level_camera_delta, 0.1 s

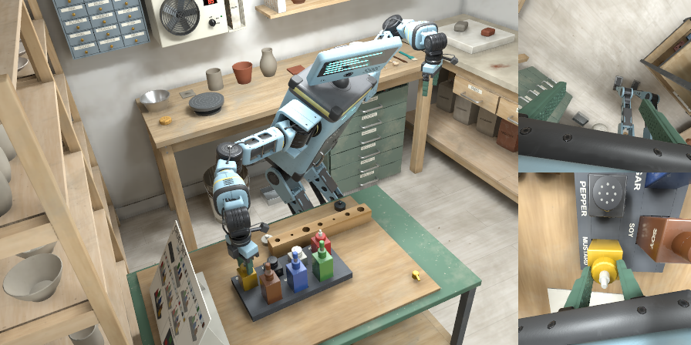R -162 1119 1049, -1 100 0, 64 1 -77, 36. L 660 960 1883, 0 100 0, -60 0 -80, 110. Base. Camera 1238, -6 58 81, 99 10 0

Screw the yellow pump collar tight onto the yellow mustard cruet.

R500500500500500500495 L500500500 B500500500
